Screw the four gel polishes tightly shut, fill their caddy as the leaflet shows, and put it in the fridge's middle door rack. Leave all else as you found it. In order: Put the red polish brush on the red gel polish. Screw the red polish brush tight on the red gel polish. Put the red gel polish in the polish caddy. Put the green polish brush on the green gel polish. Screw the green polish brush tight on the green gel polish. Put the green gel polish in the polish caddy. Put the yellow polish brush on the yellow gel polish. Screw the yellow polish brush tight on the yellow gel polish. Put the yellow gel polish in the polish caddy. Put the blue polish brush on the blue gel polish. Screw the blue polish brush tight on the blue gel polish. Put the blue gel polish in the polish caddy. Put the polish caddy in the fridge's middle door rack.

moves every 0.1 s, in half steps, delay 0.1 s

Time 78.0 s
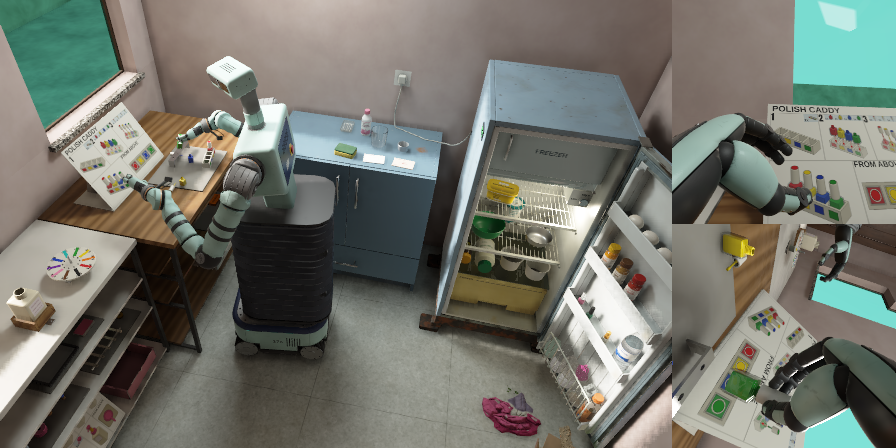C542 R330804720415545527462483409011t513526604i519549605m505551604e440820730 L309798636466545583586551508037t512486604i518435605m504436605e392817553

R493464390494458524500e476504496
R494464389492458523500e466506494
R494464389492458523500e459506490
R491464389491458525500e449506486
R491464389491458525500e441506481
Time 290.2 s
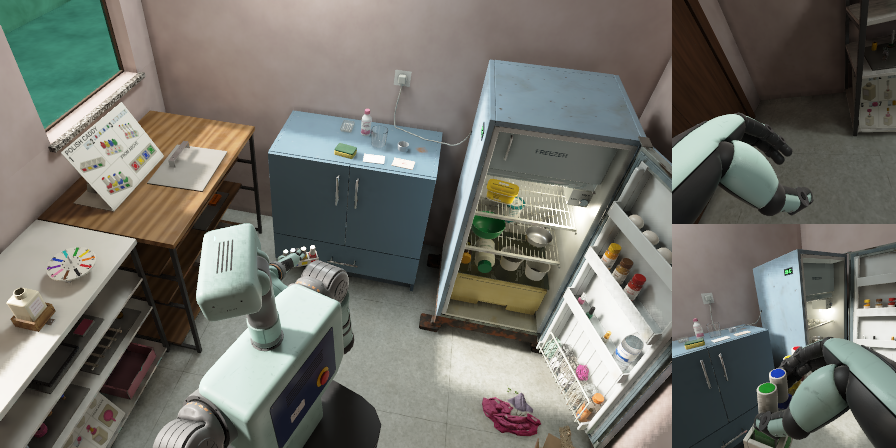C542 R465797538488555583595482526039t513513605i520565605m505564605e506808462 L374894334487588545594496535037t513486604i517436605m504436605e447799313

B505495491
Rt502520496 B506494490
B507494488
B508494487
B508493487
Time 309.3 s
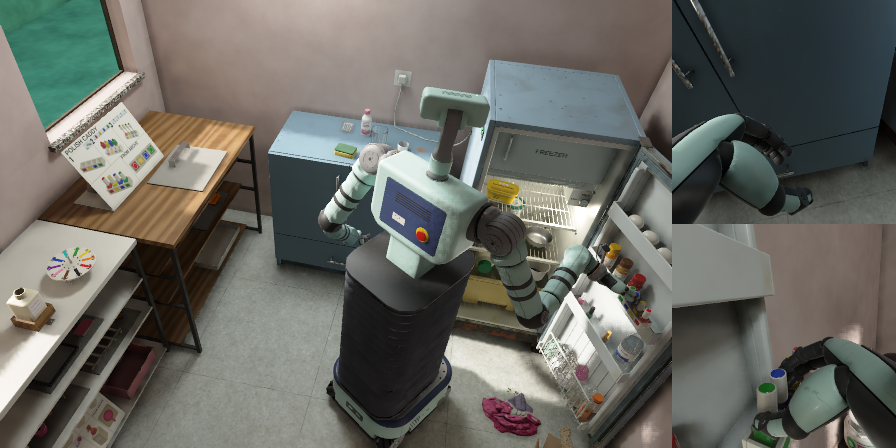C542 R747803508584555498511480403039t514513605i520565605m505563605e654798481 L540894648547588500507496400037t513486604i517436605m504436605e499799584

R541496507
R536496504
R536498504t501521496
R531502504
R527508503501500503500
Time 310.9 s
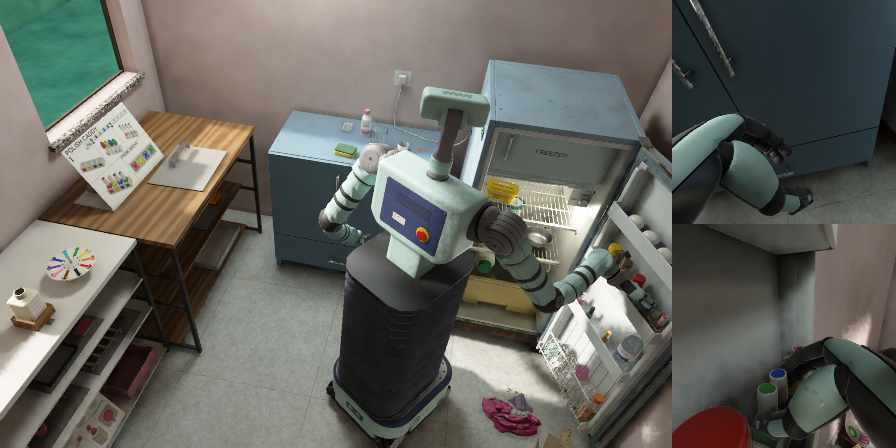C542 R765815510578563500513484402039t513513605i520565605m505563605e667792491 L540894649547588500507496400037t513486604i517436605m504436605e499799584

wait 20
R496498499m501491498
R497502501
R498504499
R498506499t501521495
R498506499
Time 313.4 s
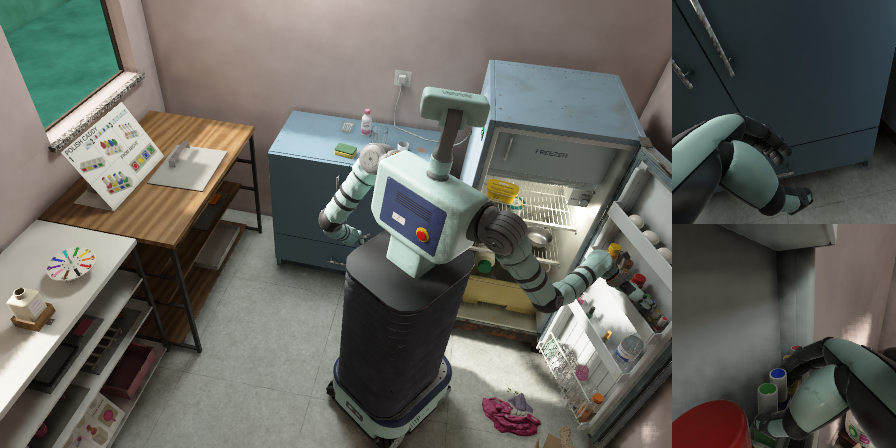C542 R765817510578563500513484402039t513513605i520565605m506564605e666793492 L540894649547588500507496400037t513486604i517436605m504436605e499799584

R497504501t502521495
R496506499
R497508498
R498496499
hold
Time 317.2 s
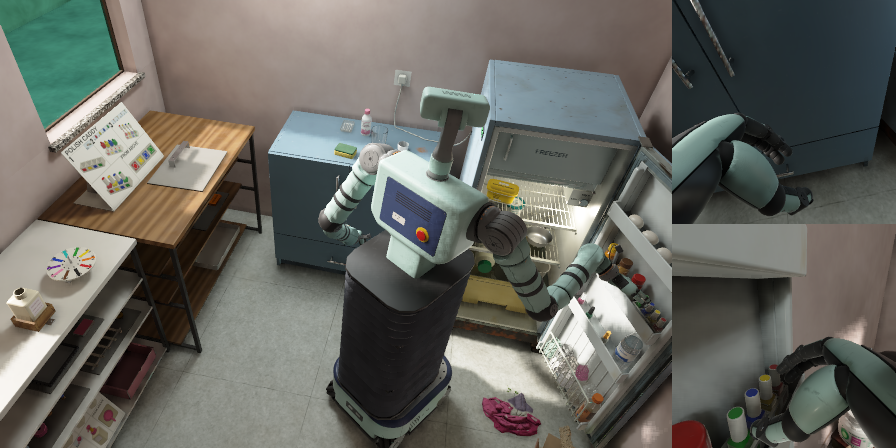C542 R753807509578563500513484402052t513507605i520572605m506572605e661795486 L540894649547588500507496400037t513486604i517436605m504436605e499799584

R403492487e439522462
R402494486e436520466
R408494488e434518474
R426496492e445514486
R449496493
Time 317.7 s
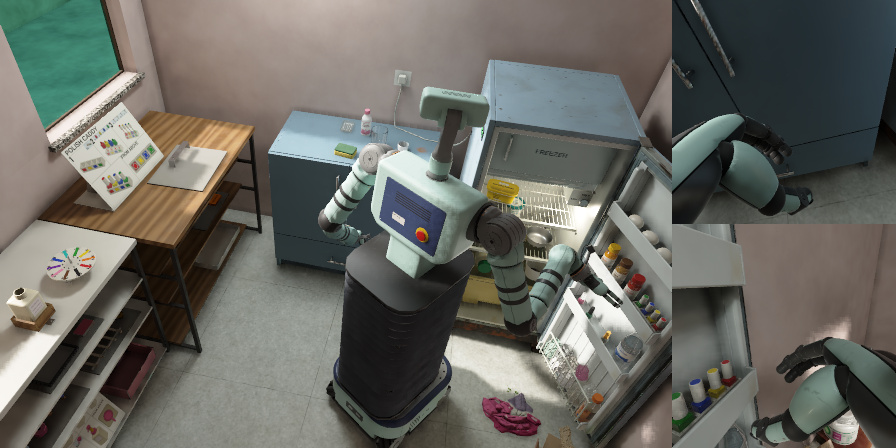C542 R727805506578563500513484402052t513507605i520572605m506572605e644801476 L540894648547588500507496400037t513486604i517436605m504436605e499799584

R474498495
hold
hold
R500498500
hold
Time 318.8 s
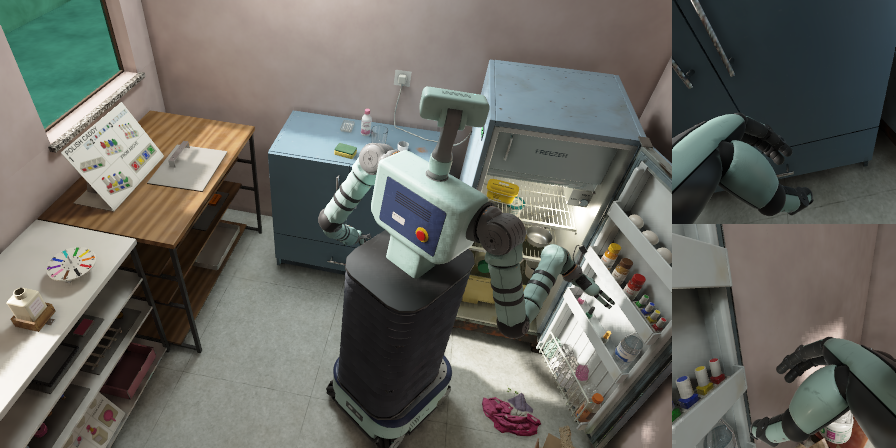C542 R722805505578563499513483402052t513507605i520572605m506572605e638802475 L540894649547588500507496400037t513486604i517436605m504436605e499799584

done
